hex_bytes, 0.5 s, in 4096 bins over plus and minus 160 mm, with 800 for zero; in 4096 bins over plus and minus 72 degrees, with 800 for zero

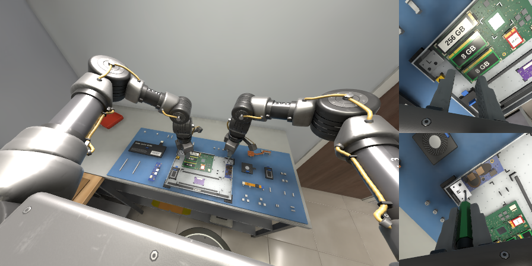R 160 571 380, 0 100 0, -56 0 -83, 16. L -68 598 394, 0 100 0, 37 0 -93, 30. Base. Head 14 48. Camera 697, 0 74 67, 100 0 0

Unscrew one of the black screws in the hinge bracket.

7FE8038278047FEA2CFFF800800800800800800B9D800800800800800
